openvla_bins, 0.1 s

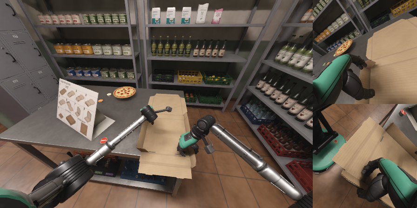R 177 258 552, 36 77 54, -93 23 29, 42, tips 15 19 124, 24 75 125, 6 76 125, -9 40 66, -21 39 59. L -35 91 686, 5 65 76, 25 73 -64, 67, tips 15 -6 125, 24 -88 126, 6 -88 126, -10 -40 66, -21 -39 59. Base. Head 7 35. Camera 1418, 0 -79 -61

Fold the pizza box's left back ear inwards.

128 128 128 128 128 128 136 128 128 128 128 128 128 128 128 128 128 128 128 128 128 128 126 132 124 125 148 150 233 128 129 128 128 128 128 128 128 128 128 128 128 128 128 128 128 128 128 128 128
